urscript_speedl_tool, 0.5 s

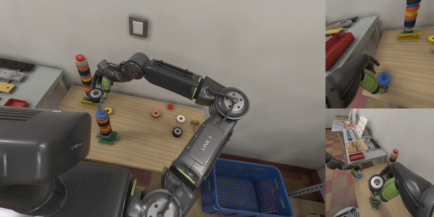R -186 502 431, -40 86 -31, -62 0 78, 34, tips 15 12 124, 15 77 125, 6 45 63, -10 42 56, -22 42 51. L -481 819 406, 36 92 15, 39 0 -92, 47, tips 15 -4 124, 15 -89 125, 7 -43 74, -10 -40 66, -21 -39 59. Base. Camera 868, 10 79 60, 99 -13 0

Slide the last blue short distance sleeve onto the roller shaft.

speedl(in_tool([-0.009, 0.011, 0.015, 0.01, 0.00, -0.01]), a=5) # right
rq_move(206) # right
set_thumb([0.000, 0.000, 0.000]) # right
set_index([0.000, 0.000, 0.000]) # right
set_middle([0.000, 0.000, 0.000]) # right
set_ring([0.000, 0.000, 0.000]) # right
set_little([0.000, 0.000, 0.000]) # right
speedl(in_tool([-0.012, 0.000, 0.025, 0.00, 0.00, 0.00]), a=5) # left
rq_move(152) # left
set_thumb([0.000, -0.010, 0.000]) # left
set_index([0.000, 0.010, 0.000]) # left
set_middle([0.000, 0.000, 0.000]) # left
set_ring([0.000, 0.000, 0.000]) # left
set_little([0.000, 0.000, 0.000]) # left
set_base([0.000, 0.000, 0.000])
